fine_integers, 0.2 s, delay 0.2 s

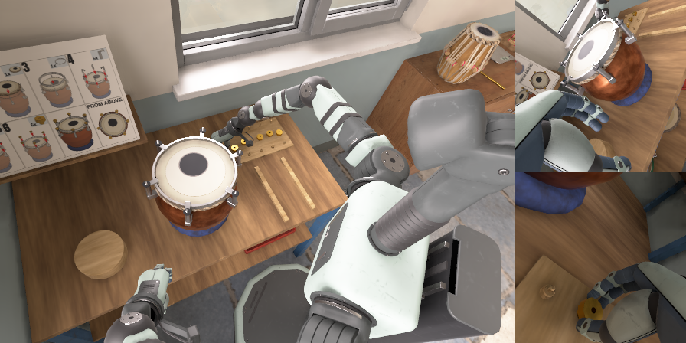R 574 -330 29, 0 0 -100, 80 61 0, 20, tips 13 23 105, 20 55 105, 4 56 105, -8 35 48. L 397 241 322, -3 -1 -100, -51 86 0, 43, tips 13 -12 105, 20 -67 105, 5 -67 105, -8 -34 55. Base. Camera 246 316 1012, 13 -54 -83, -90 -42 13
57432,-33045,2937,-13946,-28147,-50,1979,1273,2300,10451,2002,5528,10521,447,5552,10522,-812,3465,4826,39718,24130,32227,8161,-30026,84,4322,1291,-1159,10466,1983,-6742,10507,497,-6739,10514,-830,-3350,5507,0,0,0

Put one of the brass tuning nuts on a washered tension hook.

57337,-33088,5649,-13943,-28148,-52,477,1317,3990,9955,1882,4725,10306,446,4709,10221,-809,3490,4805,39721,24128,32228,8161,-30025,99,4312,1283,-1184,10465,1980,-6762,10508,495,-6802,10517,-831,-3349,5518,-1,1,0
